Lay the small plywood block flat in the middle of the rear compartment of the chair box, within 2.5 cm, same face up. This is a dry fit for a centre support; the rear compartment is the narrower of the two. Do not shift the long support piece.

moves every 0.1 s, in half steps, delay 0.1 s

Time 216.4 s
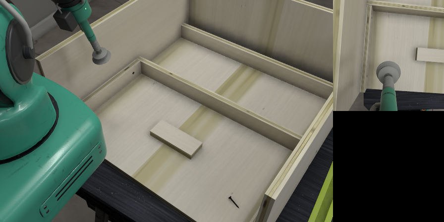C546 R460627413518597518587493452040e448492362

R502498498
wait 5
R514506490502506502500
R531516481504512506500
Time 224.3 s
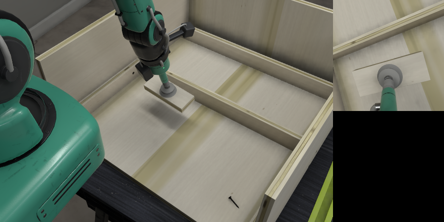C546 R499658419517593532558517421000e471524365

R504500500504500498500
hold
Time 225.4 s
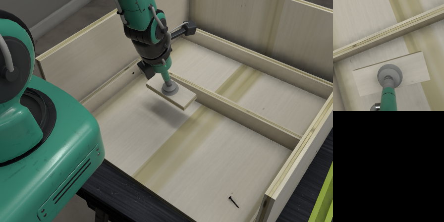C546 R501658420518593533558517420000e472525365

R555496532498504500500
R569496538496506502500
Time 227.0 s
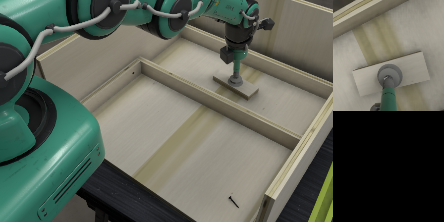C546 R547678447510598519553511416000e496576380

Re506476510
hold
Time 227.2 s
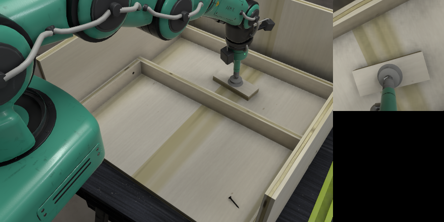C546 R547678447510598519553511416000e497574380

hold
hold
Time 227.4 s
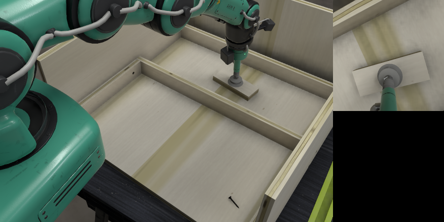C546 R547678447510598519553511416000e497574381

R504508504500500498530
hold
hold
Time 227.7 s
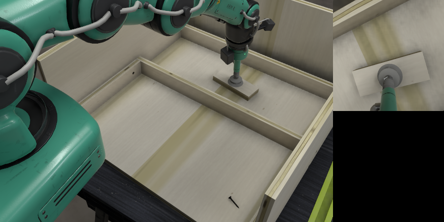C546 R547678447509598519553511416000e497574381

hold
hold
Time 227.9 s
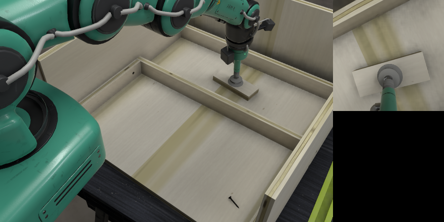C546 R547679448510598519553511416040e497573381

R498498496500500500500
R496496494
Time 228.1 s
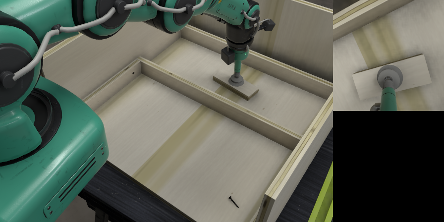C546 R548679448510598519553511416040e497573381

R496494494
R496488492
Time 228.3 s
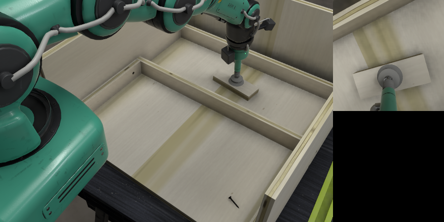C546 R548678448510598519553511416040e497572381

R494474490
R494458488504500496500
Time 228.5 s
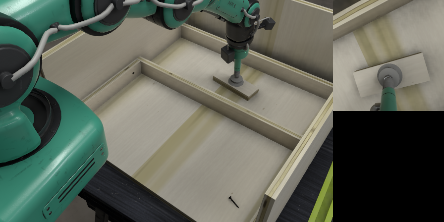C546 R547676447510598519553511416040e497567381

R492446486510500490500
R487440484512500488500
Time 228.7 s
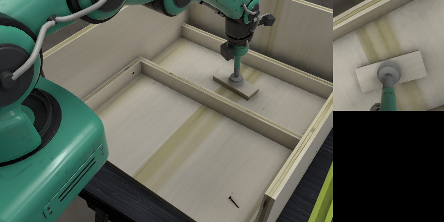C546 R547671446512597521553511416040e496557380

R485434478514502486500
R481426475515502481500
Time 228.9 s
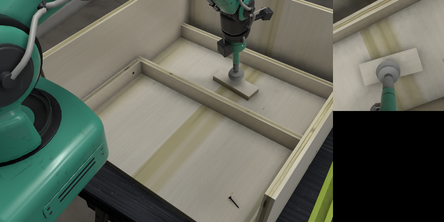C546 R545665444518595526553513416040e493546377

R477420471517502481500
R473412465521500481500
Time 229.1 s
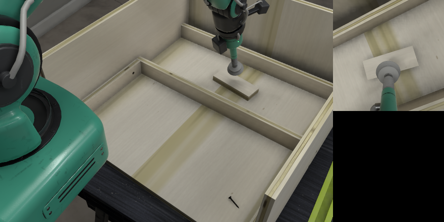C546 R543656441525591532554514417040e489535374

R471408463525500479500
R469412463523500481500
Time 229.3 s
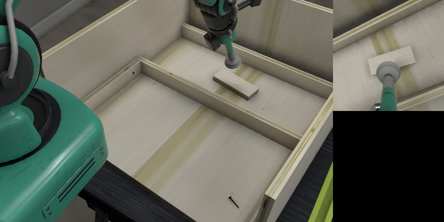C546 R539647437532586540555517418040e484525368

R471426465519500483500
R479446475516500487500
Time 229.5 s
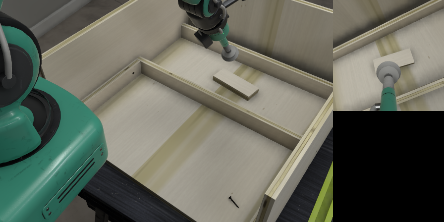C546 R536637433538580547556521420040e480518362

R487464482510500494500
R496482492504500498500
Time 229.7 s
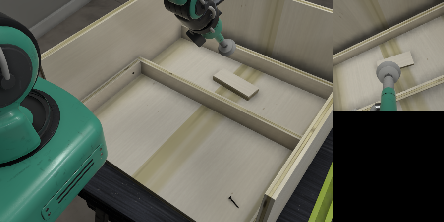C546 R533632430541575551557522421040e478515360

hold
hold
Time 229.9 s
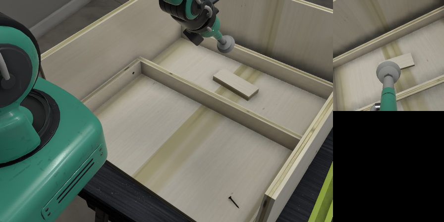C546 R533631430542575552557523421040e477514359

hold
hold
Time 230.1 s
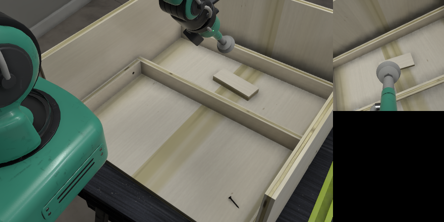C546 R533631430542575552557523421040e477514359

hold
R500496496
R500496494
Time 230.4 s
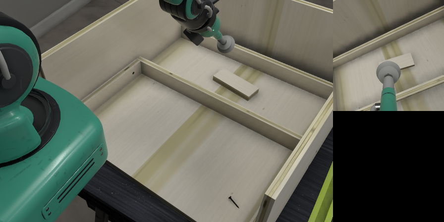C546 R533631430542575552557523421040e477514359

hold
hold
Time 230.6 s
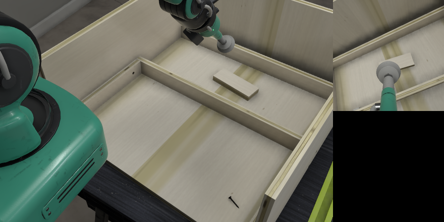C546 R533631430542575552557523421040e477514359

hold
hold
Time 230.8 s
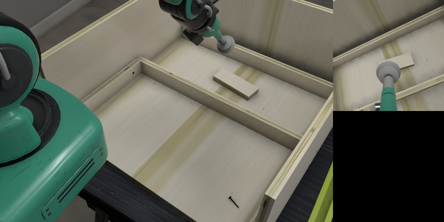C546 R533631430542575552557523421040e477514359

hold
hold
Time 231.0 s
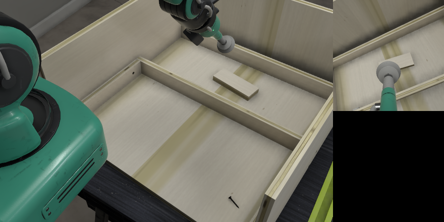C546 R533631430542575552557523421040e477514359

hold
hold
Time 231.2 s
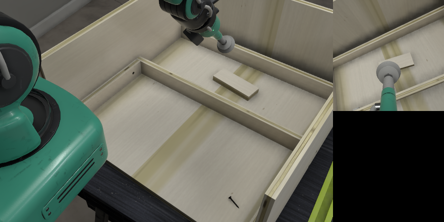C546 R533631430542575552557523421040e477514359

hold
hold
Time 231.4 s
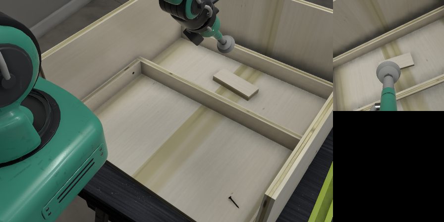C546 R533631430542575552557523421040e477514359

done
